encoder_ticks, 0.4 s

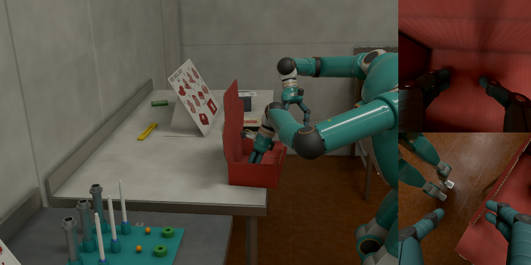R joints 72 67 -40 123 104 -84 37, 372 -121 917, -17 41 -90, 85 52 7, 70, tips 0 -44 145, 12 43 146, -12 43 146. L joints 85 47 -65 107 -127 88 -19, 539 97 822, 38 3 -92, -8 -99 -7, 49, tips 0 33 145, 12 -33 146, -12 -33 147. Torso joints 422. Base. Camera 435 1627 1548, 17 -92 -35, -99 -16 -5
2871,2812,1589,3450,3229,1095,2468,70,0,-44,145,12,43,146,-12,43,146,3014,2581,1306,3264,606,3046,1834,49,0,33,145,12,-33,146,-12,-33,147,422,0,0,2048

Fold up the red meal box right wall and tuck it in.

2786,2811,1570,3461,3198,1141,2435,70,0,-44,145,12,43,147,-12,44,146,3011,2571,1294,3248,597,3046,1834,62,0,44,147,12,-33,146,-12,-38,148,422,0,0,2048
